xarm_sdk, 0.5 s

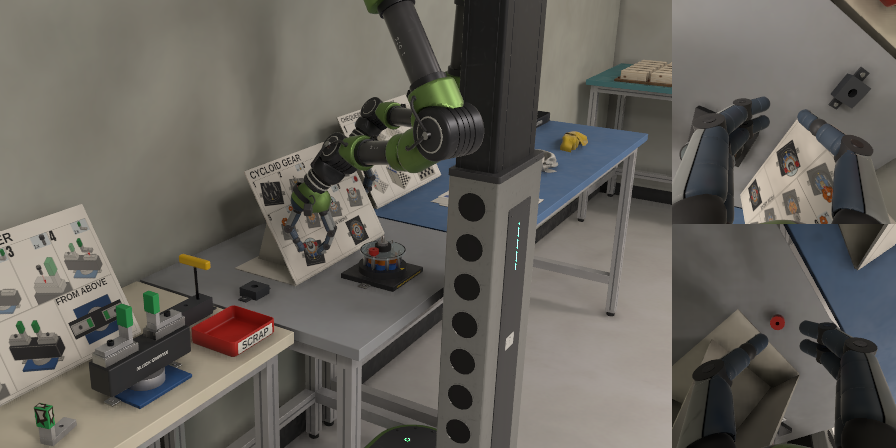R 436 -286 88, 0 1 -100, -52 -86 0, 34, tips 0 -26 145, 12 25 146, -12 25 146. L 229 222 132, 1 0 -100, 91 42 1, 30, tips 0 24 145, 12 -24 146, -12 -23 146. Base. Camera -832 1705 856, 52 -78 -35, -83 -56 0
right.set_servo_cartesian([436.4, -286.2, 87.7, -179.8, 0.3, -31.1])
right.set_gripper_position(230)
right.move_thumb(0.0, -26.4, 145.3)
right.move_index(11.5, 25.0, 146.3)
right.move_middle(-11.5, 24.8, 146.3)
left.set_servo_cartesian([229.0, 222.1, 131.7, 179.7, 0.0, 115.1])
left.set_gripper_position(203)
left.move_thumb(0.0, 23.9, 145.2)
left.move_index(11.5, -23.5, 146.5)
left.move_middle(-11.5, -23.1, 146.4)
base.move(0.0, 0.0, 0.0)

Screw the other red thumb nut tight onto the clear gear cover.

right.set_servo_cartesian([434.0, -283.7, 48.5, -179.9, -0.1, -31.0])
right.set_gripper_position(227)
right.move_thumb(0.0, -25.8, 144.8)
right.move_index(11.5, 25.1, 145.9)
right.move_middle(-11.5, 24.8, 145.8)
left.set_servo_cartesian([229.2, 222.1, 131.6, 179.7, 0.0, 115.1])
left.move_thumb(0.0, 23.9, 144.5)
left.move_index(11.5, -23.5, 146.4)
left.move_middle(-11.5, -23.6, 146.7)
base.move(0.1, 0.0, 0.0)
